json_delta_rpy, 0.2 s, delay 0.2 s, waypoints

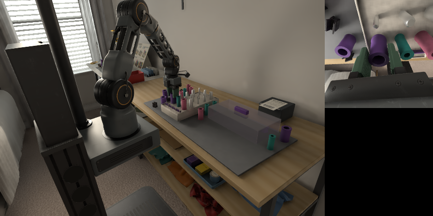R 446 134 108, 0 -1 -100, 3 -100 1, 35. Base. Camera -175 -673 510, 50 75 -43, 81 -59 -8

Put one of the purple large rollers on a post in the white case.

{"arm": {"position": {"x": 0.0, "y": 0.1, "z": -8.1}, "rotation": {"roll": 0.0, "pitch": 0.6, "yaw": 0.0}, "grip": 0.48}, "base": {"forward": 0.1, "left": 0.0, "turn_left": 0.0}}
